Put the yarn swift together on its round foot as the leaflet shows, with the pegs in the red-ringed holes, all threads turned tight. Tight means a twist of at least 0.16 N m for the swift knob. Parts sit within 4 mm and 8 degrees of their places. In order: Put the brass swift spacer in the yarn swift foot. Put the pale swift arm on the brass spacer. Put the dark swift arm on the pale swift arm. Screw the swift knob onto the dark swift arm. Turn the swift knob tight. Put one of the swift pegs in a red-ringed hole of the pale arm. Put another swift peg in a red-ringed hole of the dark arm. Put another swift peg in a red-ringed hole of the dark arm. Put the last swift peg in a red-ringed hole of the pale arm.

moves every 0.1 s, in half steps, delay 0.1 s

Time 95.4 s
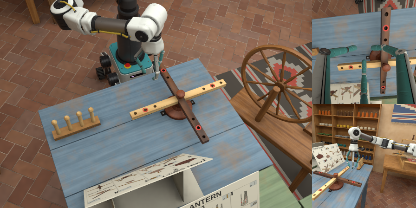C556 R506753456501600500598499481046t500470700i525514699m475515699e427703481

hold
hold
hold
hold
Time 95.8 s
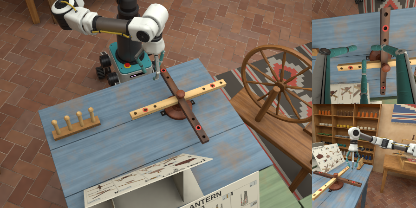C556 R508753456500600500598500481046t500470700i525514699m475515699e427703482

hold
hold
hold
hold
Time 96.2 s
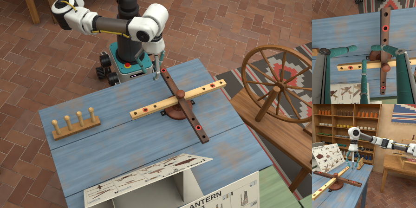C556 R508753456500600500598500481046t500470700i525514699m475515699e427703482

R494504496498500501500t500503500i498499500m502499500
R482504491496500499500t500505500i496498500m504498500
R458506482491500497500t500505500i496498500m504498500
R437508475485500494500t500501500i499500500m499500500
R413510466479500492500t500506498i493496498m506496498
